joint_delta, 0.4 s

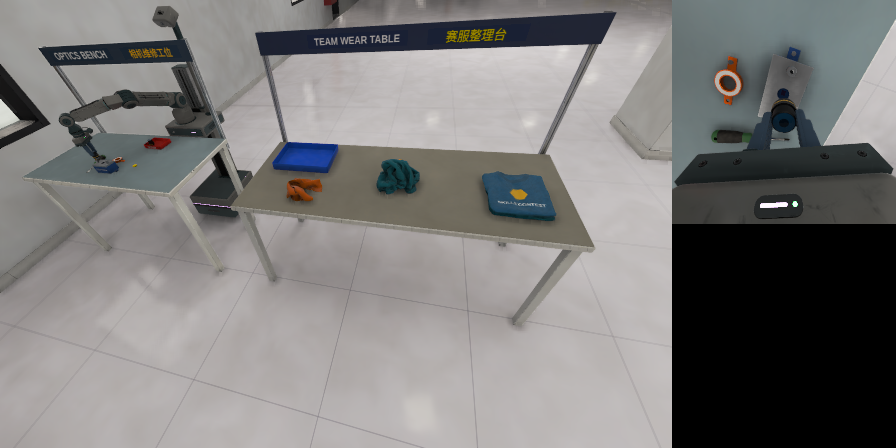R joints 1 65 -56 51 50 84 26, 695 -243 992, 0 1 -100, 93 38 1, 31. Torso joints 536. Base. Camera 1882 1817 1812, -67 -24 -70, -25 96 -9

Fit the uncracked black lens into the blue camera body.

R490499502523500484494496
